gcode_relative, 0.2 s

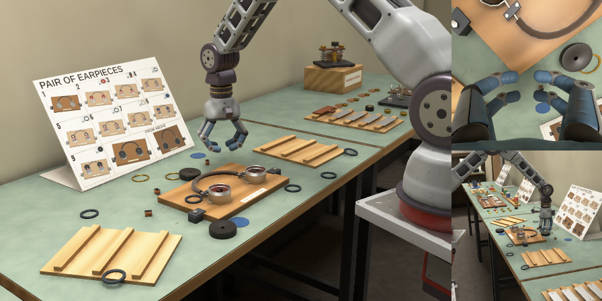R 381 -600 876, -1 1 -100, 96 -29 -1, 21, tips 18 -19 130, 18 18 130, -18 18 131, -18 -18 131. Camera 1047 502 1336, -49 -80 -34, -85 53 -2

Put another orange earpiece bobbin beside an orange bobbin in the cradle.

G91 G1 X2.5 Y-37.1 Z-12.4 A-0.3 B-0.1 C-8.3 S21.0
